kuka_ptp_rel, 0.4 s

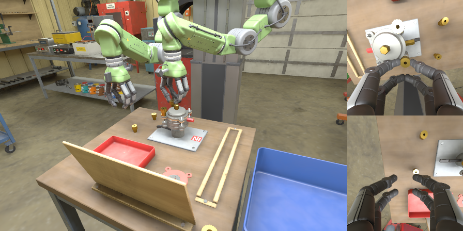R joints 3 -14 48 84 105 165 12, 452 -216 946, 0 0 -100, 0 100 0, 32, tips 18 -24 146, 18 24 147, -18 24 146, -18 -24 146. L joints -39 -32 79 63 124 143 -119, 359 -27 955, 0 0 -100, -21 -98 0, 16, tips 18 16 146, 18 -16 146, -18 -5 142, -18 6 142. Torso joints 780. Base. Camera 975 296 1251, -78 -42 -47, -45 89 -5

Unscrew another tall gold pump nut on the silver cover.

R: GRIP(32.3)
L: PTP_REL {A1 -1.31, A2 8.06, A3 -10.52, A4 5.85, A5 -6.31, A6 7.79, A7 45.17}
L: GRIP(0.6)
